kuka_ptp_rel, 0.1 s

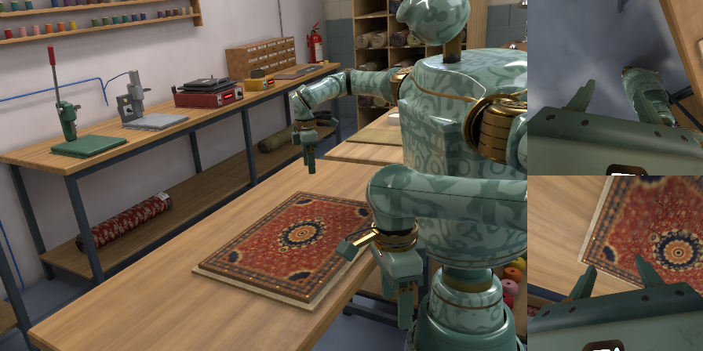R joints 84 76 -79 130 124 -111 -91, 353 -320 1015, 0 0 -100, -2 100 0, 69. L joints 102 89 -99 129 -125 107 6, 331 392 1014, -1 0 -100, 0 -100 0, 69. Torso joints 355. Base. Camera 544 1003 1511, -3 -93 -36, -99 8 -12

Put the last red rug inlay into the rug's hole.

R: PTP_REL {A1 -0.46, A2 2.75, A3 0.19, A4 -0.34, A5 0.02, A6 0.40, A7 -0.43}
L: PTP_REL {A1 -0.02, A2 -0.04, A3 -0.02, A4 -0.10, A5 0.02, A6 -0.04, A7 -0.04}
